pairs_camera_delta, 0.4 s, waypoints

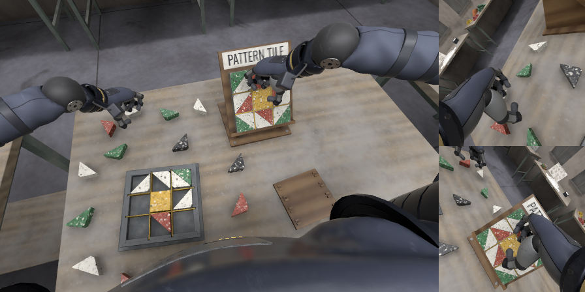R 115 -136 554, 0 48 88, -69 -63 34, 24, tips 16 20 106, 17 74 107, 6 44 74, -10 40 66, -22 39 60. L -265 -91 636, 1 49 87, -38 81 -45, 23, tips 17 -20 106, 16 -74 108, 6 -43 74, -10 -40 66, -21 -39 60. Base. Camera 612, 0 -48 -88

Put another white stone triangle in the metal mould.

R: position x=+0 y=+0 z=+0 grip=-1 thumb thumb_x=+0 thumb_y=+0 thumb_z=+0 index index_x=+0 index_y=+0 index_z=+0 middle middle_x=+0 middle_y=+0 middle_z=+0 ring ring_x=+0 ring_y=+0 ring_z=+0 little little_x=+1 little_y=+0 little_z=+0 | L: position x=-58 y=-41 z=+79 rotation rx=+0.3 ry=-3.9 rz=-5.6 grip=-1 thumb thumb_x=+0 thumb_y=+0 thumb_z=+1 index index_x=+0 index_y=+0 index_z=+0 middle middle_x=+0 middle_y=+0 middle_z=+0 ring ring_x=+0 ring_y=+0 ring_z=+0 little little_x=+0 little_y=+0 little_z=+0 | base forward=+0 left=+0 turn_left=+0.0
